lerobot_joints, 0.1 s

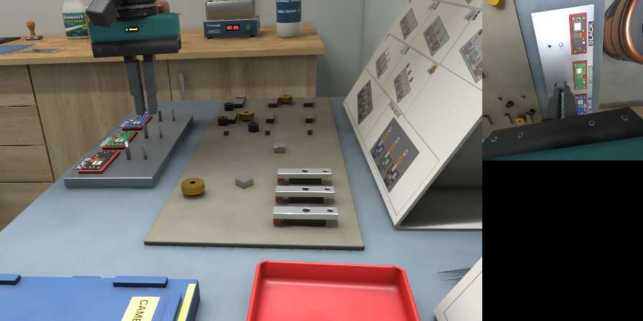R joints -1 6 98 0 75 -82, 717 9 64, 1 0 -100, -99 12 -1, 7. Camera 769 -625 230, 11 92 -38, 99 -14 -5
{"j1.pos": -0.8, "j2.pos": 6.3, "j3.pos": 98.5, "j4.pos": 0.0, "j5.pos": 74.8, "j6.pos": -82.3, "grip.pos": 6}

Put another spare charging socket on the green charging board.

{"j1.pos": -1.0, "j2.pos": 2.5, "j3.pos": 104.1, "j4.pos": -0.1, "j5.pos": 73.3, "j6.pos": -76.4, "grip.pos": 4}
